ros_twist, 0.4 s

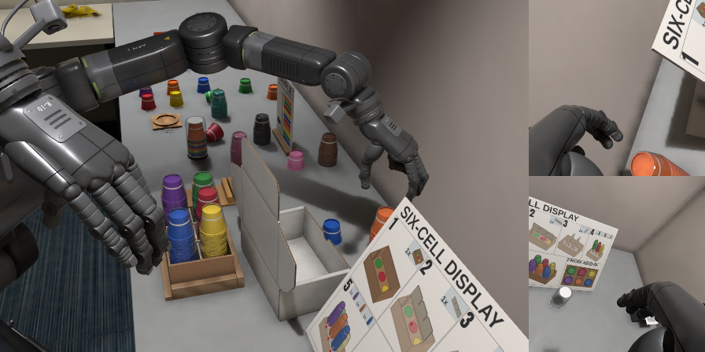R 465 -189 438, 0 0 -100, 100 0 0, 96, tips 15 -12 123, 21 106 124, 4 106 125, -13 107 122, -28 104 102. L 680 333 208, 0 1 -100, -99 13 0, 67, tips 15 -6 125, 24 -87 125, 7 -87 125, -10 -40 66, -21 -39 60. Base. Camera 738 -503 745, -29 79 -54, 94 34 0

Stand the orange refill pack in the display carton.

right_twist: {linear: {x: -0.004, y: 0.006, z: 0.002}, angular: {x: 0.00, y: 0.00, z: 0.00}}
right_gripper: {position: 0.096}
right_thumb: {thumb_x: 0.000, thumb_y: 0.000, thumb_z: 0.000}
right_index: {index_x: 0.000, index_y: 0.000, index_z: 0.000}
right_middle: {middle_x: 0.000, middle_y: 0.000, middle_z: 0.000}
right_ring: {ring_x: 0.000, ring_y: 0.000, ring_z: 0.000}
right_little: {little_x: 0.000, little_y: 0.000, little_z: 0.000}
left_twist: {linear: {x: -0.003, y: 0.005, z: 0.000}, angular: {x: 0.00, y: 0.00, z: 0.00}}
left_gripper: {position: 0.067}
left_thumb: {thumb_x: 0.000, thumb_y: 0.000, thumb_z: 0.000}
left_index: {index_x: 0.000, index_y: 0.000, index_z: 0.000}
left_middle: {middle_x: 0.000, middle_y: 0.000, middle_z: 0.000}
left_ring: {ring_x: 0.000, ring_y: 0.000, ring_z: 0.000}
left_little: {little_x: 0.000, little_y: 0.000, little_z: 0.000}
cmd_vel: {linear: {x: 0.026, y: -0.038}, angular: {z: 0.000}}
